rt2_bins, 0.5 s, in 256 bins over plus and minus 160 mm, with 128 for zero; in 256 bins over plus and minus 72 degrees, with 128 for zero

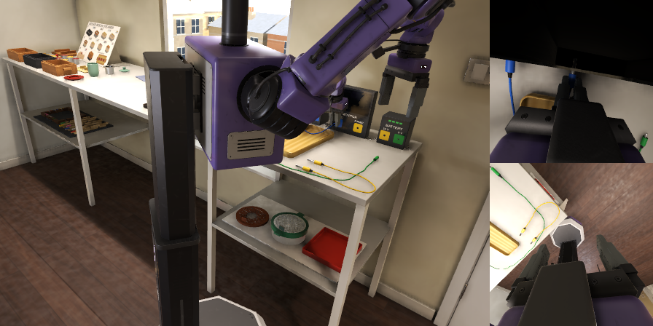R 446 -138 294, 0 0 -100, 0 -100 0, 94. L 638 388 50, 32 20 -92, 53 -85 0, 12. Base. Camera -206 -816 537, 31 84 -45, 95 -32 5

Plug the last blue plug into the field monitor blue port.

0 128 128 128 128 128 128 0 138 134 127 129 126 129 254 128 128 128
